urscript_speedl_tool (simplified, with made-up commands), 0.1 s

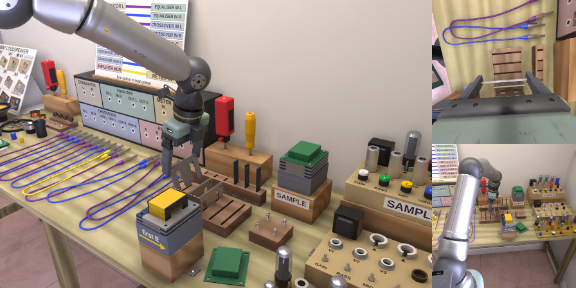R -95 406 801, -18 97 14, 61 0 79, 95. Camera 539, -1 41 91, 100 3 0

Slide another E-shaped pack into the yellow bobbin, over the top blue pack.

speedl(in_tool([0.017, -0.054, -0.032, 0.02, -0.70, 0.01]), a=5)
rq_move(57)
